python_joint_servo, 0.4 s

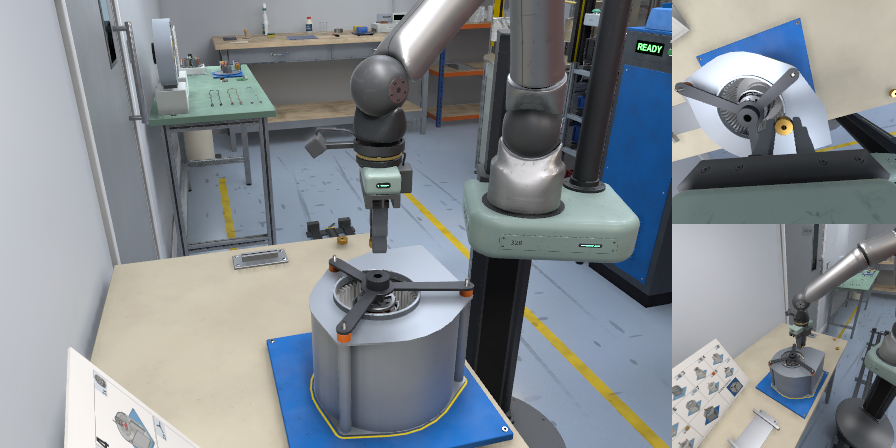R joints 18 21 -22 108 10 53 -145, 418 -280 227, -1 0 -100, -99 -16 1, 24. Torso joints 569. Base. Camera 1136 -239 586, -90 -13 -42, -13 99 -2
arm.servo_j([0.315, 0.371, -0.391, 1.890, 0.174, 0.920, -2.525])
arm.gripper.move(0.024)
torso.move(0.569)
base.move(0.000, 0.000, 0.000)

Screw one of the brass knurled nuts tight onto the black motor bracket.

arm.servo_j([0.382, 0.580, -0.252, 1.484, 0.153, 1.099, -2.805])
arm.gripper.move(0.000)
